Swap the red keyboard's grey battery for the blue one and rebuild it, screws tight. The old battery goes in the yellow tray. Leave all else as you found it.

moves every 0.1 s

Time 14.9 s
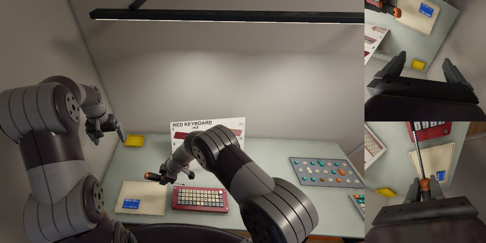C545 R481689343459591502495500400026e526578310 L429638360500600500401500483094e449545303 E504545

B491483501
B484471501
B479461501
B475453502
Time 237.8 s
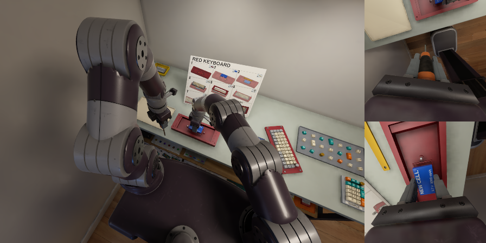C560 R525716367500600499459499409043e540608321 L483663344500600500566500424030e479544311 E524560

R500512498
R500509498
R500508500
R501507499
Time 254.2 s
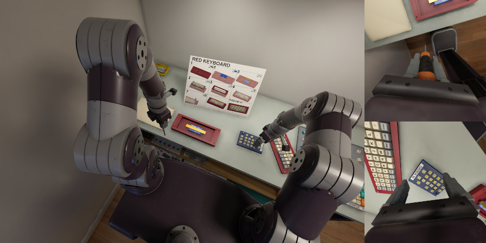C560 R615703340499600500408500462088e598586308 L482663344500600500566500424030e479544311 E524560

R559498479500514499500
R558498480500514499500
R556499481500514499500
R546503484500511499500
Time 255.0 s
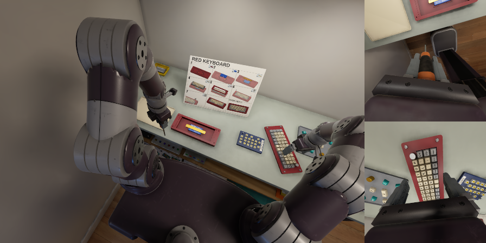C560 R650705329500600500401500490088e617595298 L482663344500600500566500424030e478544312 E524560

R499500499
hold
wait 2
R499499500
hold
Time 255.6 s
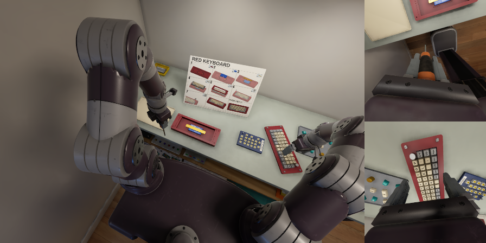C560 R650706329500600500400500490088e617595298 L482663344500600500566500424030e479544312 E524560

R497499500
hold
R499499500
hold
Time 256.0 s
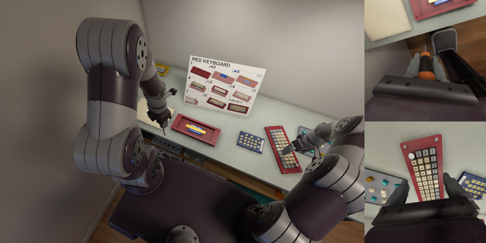C560 R649706329500600500400500490088e617595298 L482663344500600500566500424030e479544312 E524560

hold
R497505510
R496511521
R496515525
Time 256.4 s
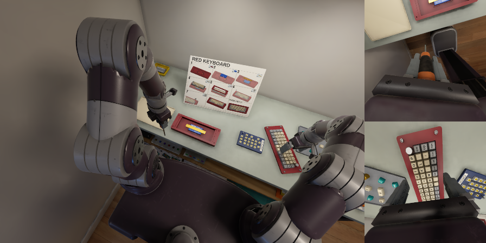C560 R648708334500600500400500490088e616599301 L482663344500600500566500424030e479544312 E524560

R496517524
R497513515
R499507505
R500502500
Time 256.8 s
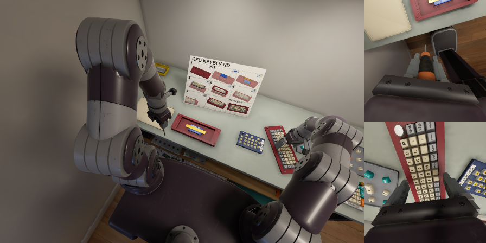C560 R647714341500600499400500490088e614608303 L482663344500600500566500424030e479544311 E524560

R499501498
hold
hold
hold
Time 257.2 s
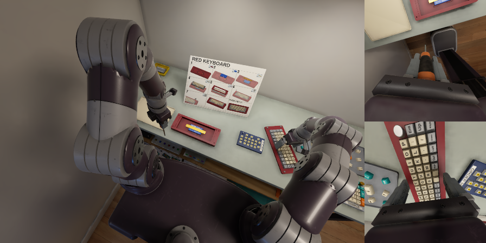C560 R647715341500600500400500490088e615608304 L482663344500600500566500424030e479544312 E524560

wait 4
R500499499
hold
hold
hold
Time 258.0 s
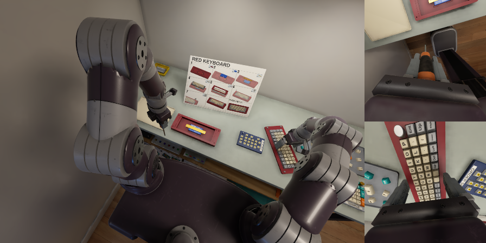C560 R647715341500600500400500490088e615608304 L482663344500600500566500424030e479544311 E524560

R499503498
R499507498
R499509498
R499508499
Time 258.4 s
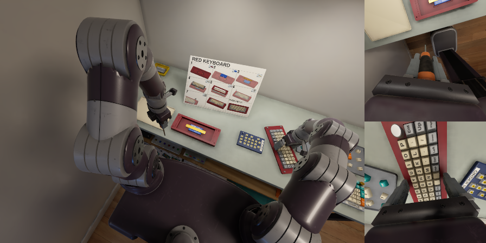C560 R647718340500600500400500490088e615611304 L482663344500600500566500424030e479544311 E524560

R499505499
R499501500500500500489
R500500499
R499501499
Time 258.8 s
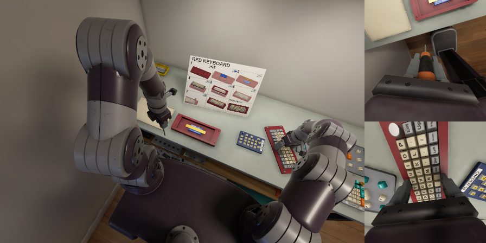C560 R647719340500600500400500490077e615613304 L482663344500600500566500424030e479544311 E524560

R499502499
R499502499
hold
R499500499500500500460
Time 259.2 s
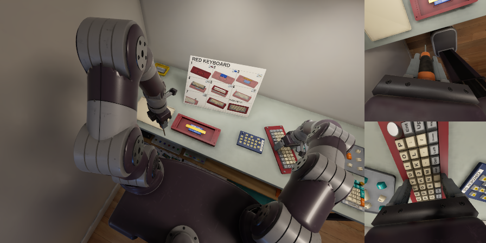C560 R647720340500600500400500490075e615614304 L482663344500600500566500424030e479544312 E524560

R500500499500500500460
R500500499500500500490
R499500499500500500490
R499500499500500500490
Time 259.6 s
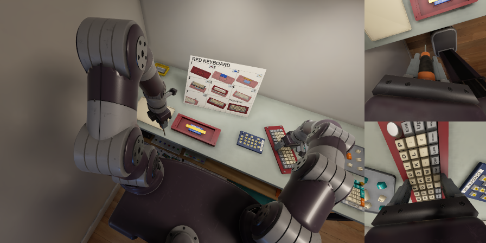C560 R647720340500600500400500490074e615614304 L482663344500600500566500424030e479544312 E524560

hold
hold
R499486499
R498471499
R491462501500498500500
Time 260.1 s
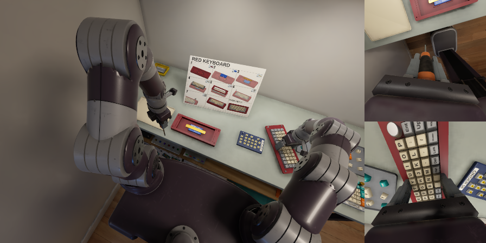C560 R647715340500600500400500490074e614608303 L482663344500600500566500424030e478544311 E524560

R480462501500495500500
R472474502500493500500
R467488503500493500500
R465496503500492500500
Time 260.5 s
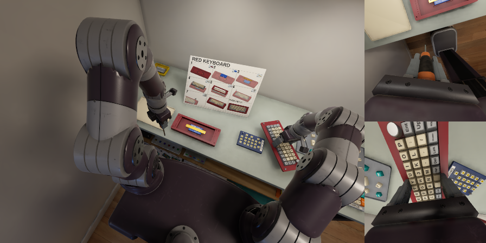C560 R636706341500600500402500481074e609595305 L482663344500600500566500424030e479544311 E524560

R466497503500492500500
R466498502500492500500
R465497501500492500500
R465496501500492501500
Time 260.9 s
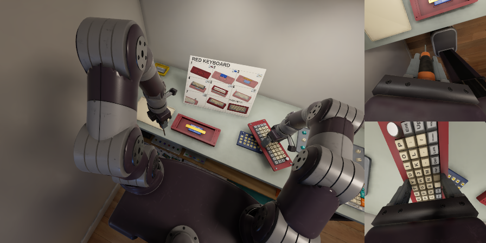C560 R621706341501600500405501469074e600590308 L482663344500600500566500424030e478544311 E524560

R466497502500492501500
R466498502500493500500
R466498502500493500500
R466498502500492500500
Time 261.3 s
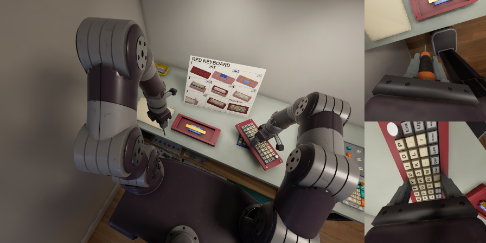C560 R606706342500600500409500459074e592587311 L482663344500600500566500424030e479544311 E524560

R466498501500492500500
R466498501500492501500
R466498501500492501500
R466498502500492500500
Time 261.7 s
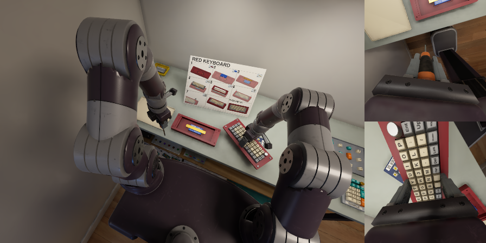C560 R591706343500600500415500447074e582586314 L482663344500600500566500424030e479544311 E524560

R467498502500492500500
R467498502500492500500
R466498502500492501500
R466498501501493501500
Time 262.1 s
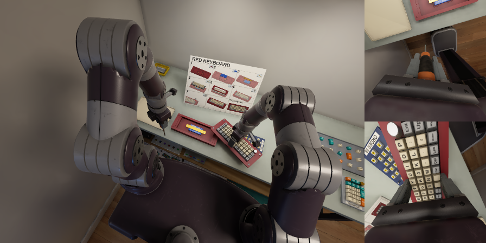C560 R576707344500600500422500437074e572586316 L482663344500600500566500424030e479544311 E524560

R467498501501493500500
R467498501500492500500
R467498502500492501500
R466498502500492501500
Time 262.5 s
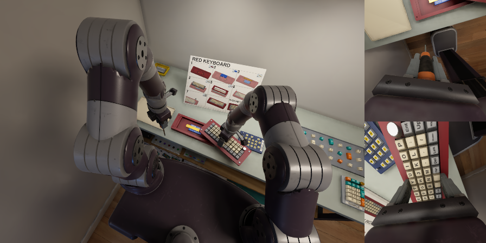C560 R561707345500600500430500429074e562586316 L482663344500600500566500424030e479544311 E524560

R466498502500492500500
R467498502500492500500
R467498502500492501500
R467498502500493501500
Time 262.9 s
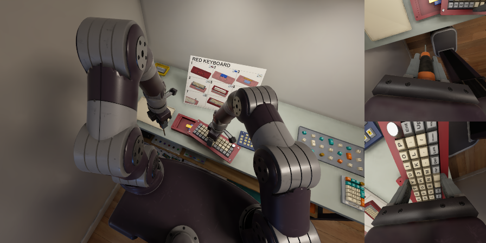C560 R546707346500600500439500421074e551587316 L483663344500600500566500424030e479544311 E524560

R467498502501493500500
R467498502501492500500
R467498502500492501500
R467498502500492501500
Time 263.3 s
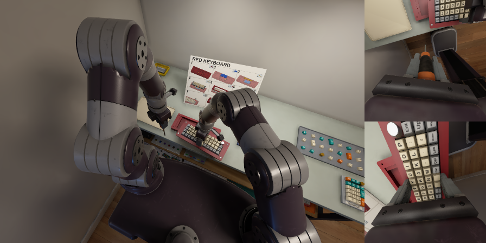C560 R531707347500600500449500414074e541589315 L483663344500600500566500424030e479544311 E524560

R469498502500493500500
R474498501501494500500
R480498501501495501500
R487497500500497501500
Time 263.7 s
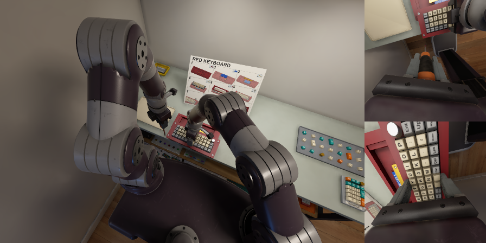C560 R519707347500600500458500409074e534591313 L483663344500600500566500424030e480544311 E524560

R494497500500498500500
R498498499
R499498499
R499497499
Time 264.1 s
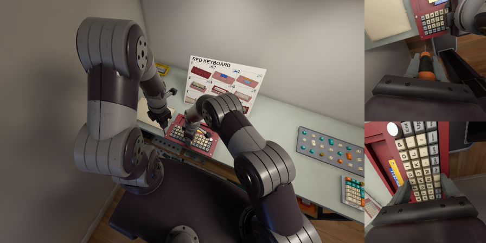C560 R517708348500600500459500409074e532592313 L483663344500600500566500424030e479544311 E524560

hold
hold
hold
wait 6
R504498506
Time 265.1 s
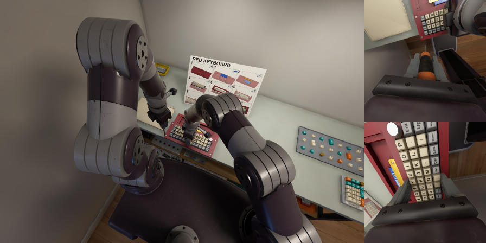C560 R517707348500600500459500409074e532591313 L483663344500600500566500424030e479544311 E524560

R508499515
R511499523
R513499527
R514499528
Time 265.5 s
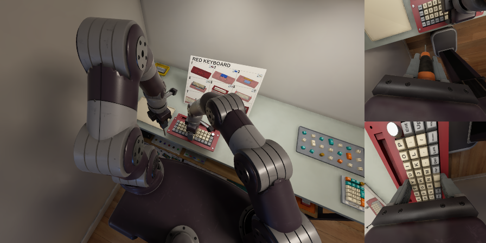C560 R521708357500600499459500409074e536596317 L483663344500600500566500424030e479544311 E524560

R513500526
R510503520501500501500
R506506512
R503506505
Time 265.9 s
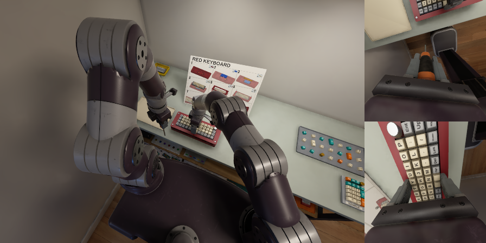C560 R525710367499600500459500409074e540604320 L483663344500600500566500424030e479544311 E524560

R501504500
hold
R500499498
hold
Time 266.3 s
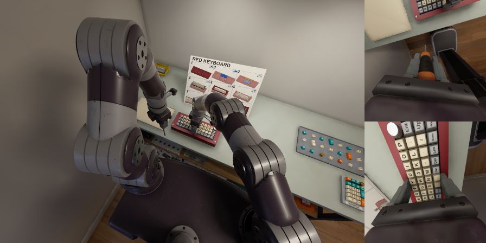C560 R525712367499600500459500409074e540605320 L483663344500600500566500424030e479544311 E524560

hold
hold
hold
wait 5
R501502499
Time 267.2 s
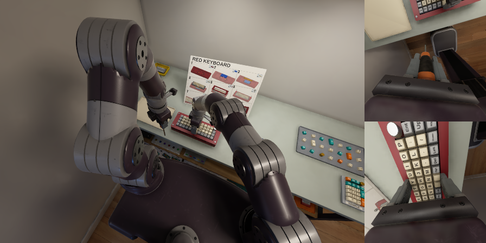C560 R525713367499600500459500409074e540606320 L483663344500600500566500424030e479544311 E524560

R501505498
R501505498
R500503498
hold
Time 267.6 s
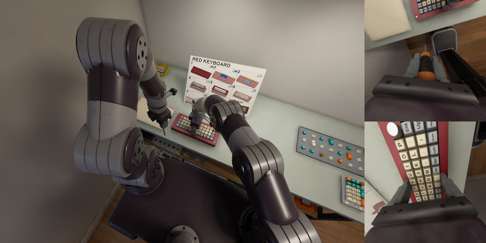C560 R525715367500600500459500409074e540608320 L483663344500600500566500424030e479544311 E524560

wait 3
R501498499
hold
R501500499500500500514
hold
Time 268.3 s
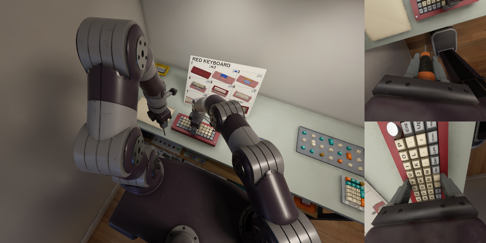C560 R525715367500600500459500409088e540608321 L483663344500600500566500424030e479544311 E524560

hold
hold
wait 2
R501493498 L501500501500502500500
R501485498 L502501503500505500500
